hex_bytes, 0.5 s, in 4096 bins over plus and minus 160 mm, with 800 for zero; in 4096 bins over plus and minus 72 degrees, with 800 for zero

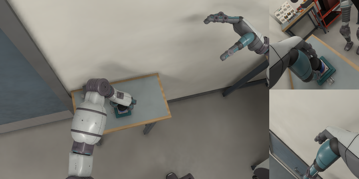R 335 675 444, -94 5 -33, -33 -23 91, 119, tips 21 -14 152, 30 130 154, 6 130 155. L 4 1206 339, -1 100 0, -100 -1 3, 49, tips 23 -23 153, 35 -93 155, 9 -93 154. Camera 1284, 6 94 34, 100 -6 0

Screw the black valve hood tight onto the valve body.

8007FF80080080080000080080080080080080080080080080F7FE7FB8098012508707F68138007F67E18018007E2801
